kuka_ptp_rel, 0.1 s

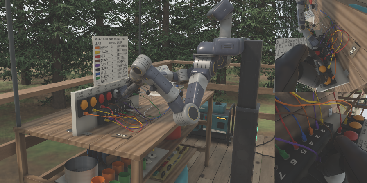R joints 7 64 -70 58 47 -42 -64, 691 43 134, 78 -16 -60, -1 97 -26, 0, tips 16 37 123, 17 58 124, 7 45 63, -10 43 56, -22 42 51. L joints 83 53 -30 91 95 -110 -108, 400 441 287, 71 0 -71, 1 100 0, 13, tips 15 -27 124, 15 -67 126, 6 -44 74, -10 -41 66, -21 -39 59. Torso joints 646. Base. Camera -224 1534 556, 45 -87 -20, -89 -46 0

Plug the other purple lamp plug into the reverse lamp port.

R: PTP_REL {A1 -0.25, A2 0.14, A3 0.12, A4 -0.66, A5 0.42, A6 0.23, A7 -0.50}
L: GRIP(12.8)
